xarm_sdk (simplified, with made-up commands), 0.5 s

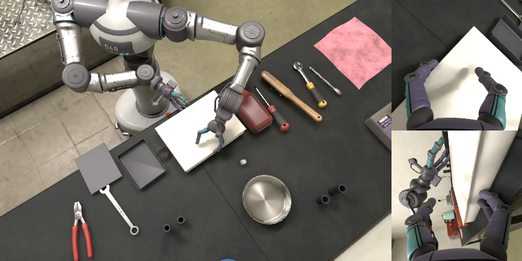R 234 252 52, 41 89 -19, -8 -17 -98, 60, tips 0 -36 96, 8 36 96, -8 35 97. L 361 350 52, 65 -28 -71, -16 -96 23, 57, tips 0 32 96, 8 -31 97, -8 -42 96. Camera 651 369 965, -34 -7 -94, -19 98 0
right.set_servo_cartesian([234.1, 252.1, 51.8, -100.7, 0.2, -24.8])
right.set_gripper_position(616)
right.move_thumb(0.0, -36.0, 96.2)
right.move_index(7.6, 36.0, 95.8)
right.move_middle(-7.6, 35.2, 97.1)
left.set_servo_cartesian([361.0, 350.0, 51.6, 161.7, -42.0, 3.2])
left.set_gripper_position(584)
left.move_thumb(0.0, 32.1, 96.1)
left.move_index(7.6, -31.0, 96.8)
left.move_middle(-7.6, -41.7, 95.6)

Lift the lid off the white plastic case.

right.set_servo_cartesian([240.3, 257.4, 51.7, -100.0, -0.1, -25.0])
right.set_gripper_position(601)
right.move_thumb(0.0, -36.1, 96.2)
right.move_index(7.6, 31.2, 98.6)
right.move_middle(-7.6, 35.5, 97.0)
left.set_servo_cartesian([356.1, 346.3, 52.2, 161.3, -41.6, 3.9])
left.set_gripper_position(426)
left.move_thumb(0.0, 32.3, 96.1)
left.move_index(7.6, -31.1, 96.8)
left.move_middle(-7.6, -0.7, 89.1)
